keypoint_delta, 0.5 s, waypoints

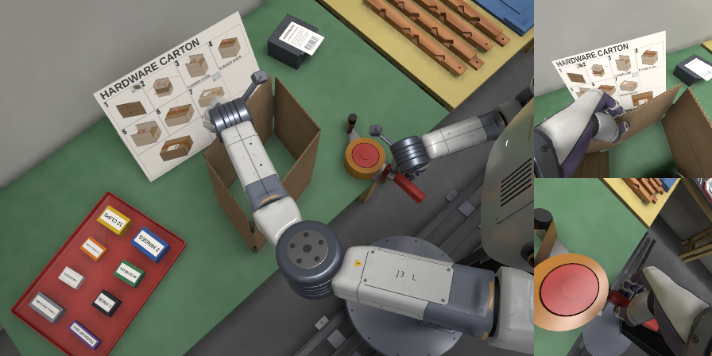R 344 1196 501, -18 97 -19, 68 26 69, 18, tips 15 30 124, 21 63 125, 4 63 125, -13 61 121, -28 60 110. L -69 974 540, 36 92 14, 74 -19 -65, 0, tips 15 -43 123, 20 -55 125, 4 -55 125, -12 -55 121, -27 -52 109. Base. Camera 2030, 0 93 38, 100 0 0

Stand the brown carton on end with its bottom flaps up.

R499501500510504511489496491t498522492i499488497m501494498r500497500 L498502501499500500499500500t505467480i500525487m500510495r500502499l499501500 B500500500
